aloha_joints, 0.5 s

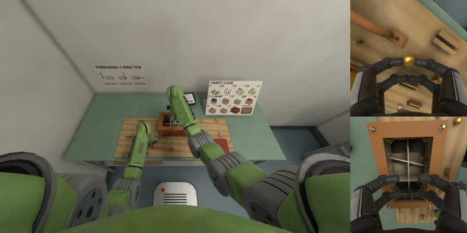R joints -22 31 10 64 132 132 -26, 570 1 165, -1 0 -100, -100 0 1, 33, tips 19 -24 131, 18 24 131, -18 24 130, -18 -24 131. L joints -3 -17 33 73 146 103 91, 433 191 21, 6 3 -100, -50 86 0, 17, tips 18 16 130, 18 -17 130, -18 -7 127, -18 7 126. Torso joints 841. Base. Head 0 56. Camera 105 1 875, 56 0 -83, 0 -100 0
[-0.045, -0.303, 0.581, 1.275, 2.545, 1.795, 1.583, 0.13, 0.018, 0.016, 0.130, 0.018, -0.017, 0.130, -0.018, -0.007, 0.127, -0.018, 0.007, 0.126, -0.387, 0.536, 0.173, 1.109, 2.299, 2.298, -0.451, 0.26, 0.019, -0.024, 0.131, 0.018, 0.024, 0.131, -0.018, 0.024, 0.130, -0.018, -0.024, 0.131, 0.841, 0.000, 0.000, 0.000, 0.001, 0.978]

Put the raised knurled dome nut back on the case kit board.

[-0.042, -0.285, 0.555, 1.254, 2.563, 1.756, 1.599, 0.02, 0.018, 0.010, 0.126, 0.018, -0.006, 0.125, -0.018, -0.006, 0.126, -0.018, 0.006, 0.125, -0.387, 0.536, 0.173, 1.108, 2.299, 2.298, -0.451, 0.26, 0.019, -0.024, 0.131, 0.018, 0.024, 0.131, -0.018, 0.024, 0.130, -0.018, -0.024, 0.131, 0.841, 0.000, 0.000, 0.000, 0.003, 0.978]
